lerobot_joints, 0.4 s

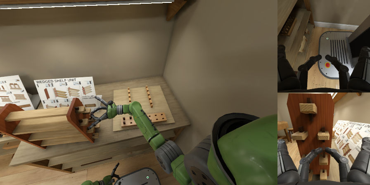R joints -13 -21 63 49 111 -77 21, 507 138 1009, 20 98 0, 98 -20 3, 126, tips 19 -102 130, 18 101 130, -18 10 146, -18 -10 146. L joints 35 -22 12 53 63 -91 -28, 182 93 544, 0 -71 -71, -100 0 0, 126, tips 18 100 131, 18 -101 130, -18 -13 146, -18 12 146. Torso joints 710. Base. Head -18 48. Camera 107 -24 1555, 64 -21 -74, -31 -95 0
{"right_j1.pos": -13.3, "right_j2.pos": -20.8, "right_j3.pos": 63.2, "right_j4.pos": 48.7, "right_j5.pos": 111.2, "right_j6.pos": -76.8, "right_j7.pos": 21.3, "right_grip.pos": 100, "right_thumb_x.pos": 18.6, "right_thumb_y.pos": -101.6, "right_thumb_z.pos": 130.0, "right_index_x.pos": 18.4, "right_index_y.pos": 100.8, "right_index_z.pos": 130.4, "right_middle_x.pos": -18.4, "right_middle_y.pos": 9.9, "right_middle_z.pos": 145.9, "right_ring_x.pos": -18.4, "right_ring_y.pos": -10.0, "right_ring_z.pos": 145.9, "left_j1.pos": 35.4, "left_j2.pos": -22.5, "left_j3.pos": 12.4, "left_j4.pos": 53.4, "left_j5.pos": 63.4, "left_j6.pos": -91.2, "left_j7.pos": -28.0, "left_grip.pos": 100, "left_thumb_x.pos": 18.3, "left_thumb_y.pos": 100.4, "left_thumb_z.pos": 131.2, "left_index_x.pos": 18.4, "left_index_y.pos": -101.0, "left_index_z.pos": 130.0, "left_middle_x.pos": -18.4, "left_middle_y.pos": -13.0, "left_middle_z.pos": 146.2, "left_ring_x.pos": -18.4, "left_ring_y.pos": 12.4, "left_ring_z.pos": 146.3, "t1.pos": 709.6, "forward.pos": 0.0, "left.pos": 0.0, "turn_left.pos": 0.0, "pan.pos": -18.0, "tilt.pos": 47.9}

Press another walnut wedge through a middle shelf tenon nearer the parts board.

{"right_j1.pos": -14.7, "right_j2.pos": -19.0, "right_j3.pos": 61.9, "right_j4.pos": 47.7, "right_j5.pos": 111.3, "right_j6.pos": -75.0, "right_j7.pos": 19.7, "right_grip.pos": 100, "right_thumb_x.pos": 18.6, "right_thumb_y.pos": -101.5, "right_thumb_z.pos": 130.1, "right_index_x.pos": 18.4, "right_index_y.pos": 100.6, "right_index_z.pos": 130.9, "right_middle_x.pos": -18.4, "right_middle_y.pos": -4.5, "right_middle_z.pos": 139.1, "right_ring_x.pos": -18.4, "right_ring_y.pos": 3.6, "right_ring_z.pos": 140.0, "left_j1.pos": 35.5, "left_j2.pos": -22.5, "left_j3.pos": 12.3, "left_j4.pos": 53.4, "left_j5.pos": 63.4, "left_j6.pos": -91.2, "left_j7.pos": -28.0, "left_grip.pos": 100, "left_thumb_x.pos": 18.3, "left_thumb_y.pos": 101.2, "left_thumb_z.pos": 130.6, "left_index_x.pos": 18.4, "left_index_y.pos": -101.2, "left_index_z.pos": 129.8, "left_middle_x.pos": -18.4, "left_middle_y.pos": -13.5, "left_middle_z.pos": 146.3, "left_ring_x.pos": -18.4, "left_ring_y.pos": 12.5, "left_ring_z.pos": 146.4, "t1.pos": 709.6, "forward.pos": 0.0, "left.pos": 0.0, "turn_left.pos": 0.0, "pan.pos": -18.0, "tilt.pos": 47.9}
